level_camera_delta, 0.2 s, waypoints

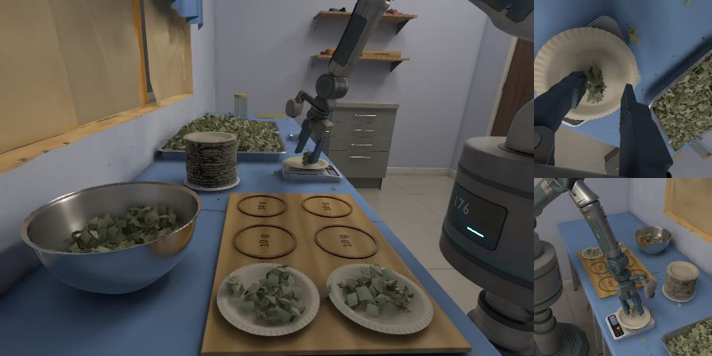R 126 258 1030, -30 90 32, -61 -44 66, 54. Base. Camera 342, 1 33 94, 100 -3 0

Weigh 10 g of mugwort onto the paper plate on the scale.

R494500506494500494516 B500500500
